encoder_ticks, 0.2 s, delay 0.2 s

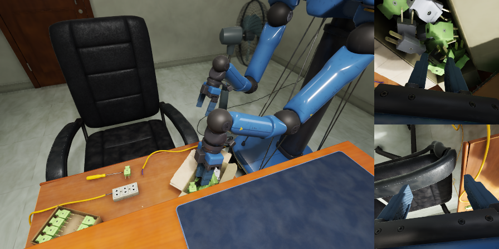R joints -19 16 118 0 -110 19, 535 -58 109, 38 13 -91, -3 99 13, 94. L joints 4 37 80 -8 -100 -6, 686 284 82, 27 15 -95, -3 99 15, 32. Torso joints 443. Camera 864 642 660, -25 -72 -64, -94 34 -1
1831,2232,3389,2049,796,2266,94,2090,2464,2954,1959,911,1981,32,443

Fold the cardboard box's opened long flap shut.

1831,2232,3389,2049,797,2266,94,2052,2502,2962,1885,857,2044,60,443
